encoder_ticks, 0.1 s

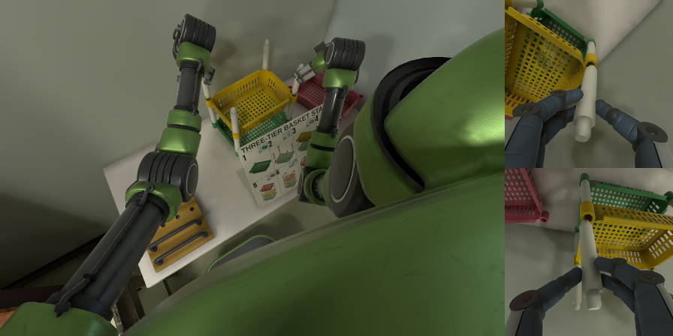R joints 41 13 120 5 -81 -136, 526 -505 330, 55 20 -81, -35 94 0, 12, tips 0 -14 143, 12 14 145, -12 16 145. L joints -39 52 59 -34 -83 -104, 687 -205 329, 17 -25 -95, 82 57 0, 11, tips 0 14 143, 12 -15 145, -12 -14 146. Torso joints 642. Base. Camera 85 -34 905, 35 -22 -91, -52 -85 0
2519,2191,3419,2108,1121,497,12,0,-14,143,12,14,145,-12,16,145,1607,2634,2716,1666,1109,867,11,0,14,143,12,-15,145,-12,-14,146,642,0,0,2048

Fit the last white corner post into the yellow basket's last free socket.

2519,2191,3419,2108,1121,496,0,0,10,131,12,-10,133,-12,-11,132,1608,2633,2718,1666,1109,866,0,0,-14,128,12,10,133,-12,11,133,642,0,0,2048
